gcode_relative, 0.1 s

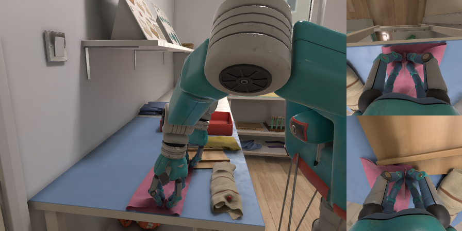R 448 -97 25, 22 -1 -98, -65 74 -15, 5, tips 0 -9 122, 11 0 124, 0 10 124, -10 0 123. L 492 117 18, 14 0 -99, 73 67 11, 19, tips 0 17 122, 15 0 122, 0 -16 122, -15 0 122. Base. Camera 405 646 371, 12 -96 -24, -99 -13 0

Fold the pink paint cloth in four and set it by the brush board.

T1 G91 G1 X0.0 Y0.0 Z0.0 A0.0 B0.0 C0.0 S27.9
T1 M100 (thumb) 0.0 -7.6 -0.7
T1 M100 (index) 5.7 0.0 -1.1
T1 M100 (middle) 0.0 6.4 -1.9
T1 M100 (ring) -6.0 0.0 -0.9
T2 G91 G1 X0.0 Y0.0 Z0.0 A0.0 B0.0 C0.0 S40.1
T2 M100 (thumb) 0.0 -1.5 -0.1
T2 M100 (index) -1.0 0.0 -0.7
T2 M100 (middle) 0.0 1.6 -0.8
T2 M100 (ring) 2.1 0.0 -0.7
